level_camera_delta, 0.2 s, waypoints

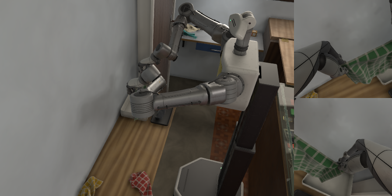R -8 1045 1414, -3 100 -6, -96 -1 29, 0, tips 18 47 135, 29 52 135, 7 52 137, -12 51 131. L -63 1044 1229, 2 100 7, 96 0 -29, 0, tips 17 -42 135, 25 -52 135, 7 -51 135, -12 -52 131. Base. Camera 1371, 1 66 75, 100 -1 0

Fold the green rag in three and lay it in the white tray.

R497499515504500506500t503526488i492485494m499491495 L498501515502500507500t504472488i496514493m499508496r500500500 B500500500
